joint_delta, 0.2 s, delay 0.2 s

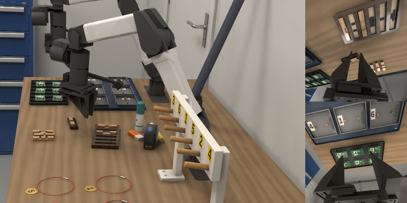R joints 0 26 74 82 88 -2, 395 -296 919, -2 3 -100, -4 100 3, 75. L joints 38 31 78 68 89 2, 354 63 861, 3 -5 -100, 58 81 -2, 23. Camera 484 1549 1442, -20 -92 -33, -98 19 7

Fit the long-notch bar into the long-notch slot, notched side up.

L459429642458509702500
